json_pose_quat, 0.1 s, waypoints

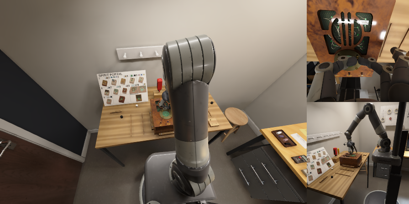R 488 -16 160, -13 -5 -99, 6 -100 4, 1, tips 0 -14 158, 30 100 173, 0 10 160, -30 102 173. Base. Head -5 50. Camera 16 150 822, 63 -6 -77, -9 -100 0
{"arm": {"position": [0.488, -0.016, 0.160], "rotation": [0.022, 0.997, 0.027, -0.064], "gripper": 0.001, "thumb": [0.000, -0.014, 0.158], "index": [0.030, 0.100, 0.173], "middle": [0.000, 0.010, 0.160], "ring": [-0.030, 0.102, 0.173]}, "base": [0.000, 0.000, 0.000], "head": [-0.093, 0.881]}

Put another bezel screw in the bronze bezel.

{"arm": {"position": [0.487, -0.017, 0.160], "rotation": [0.022, 0.997, 0.024, -0.064], "gripper": 0.000, "thumb": [0.000, -0.010, 0.156], "middle": [0.000, 0.005, 0.157], "ring": [-0.030, 0.101, 0.174]}, "base": [-0.001, 0.000, 0.000], "head": [-0.094, 0.881]}
